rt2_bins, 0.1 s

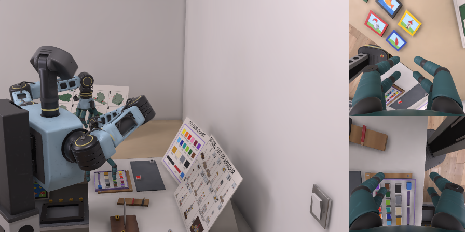R 291 70 70, -12 -22 -97, -89 46 0, 90, tips 19 -53 131, 19 54 131, -19 54 131, -19 -54 131. L 443 457 165, 0 0 -100, 98 21 0, 27, tips 19 22 131, 19 -22 131, -19 -21 131, -19 21 131. Base. Camera -627 -1516 931, 60 73 -31, 78 -63 2

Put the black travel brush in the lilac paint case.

0 129 125 128 126 129 126 95 128 131 124 128 125 125 128 125 126 128 131 126 128 128 128 128 128 128 192 128 128 128 128 128 128 128 128 128 128 128 128 128 128 128
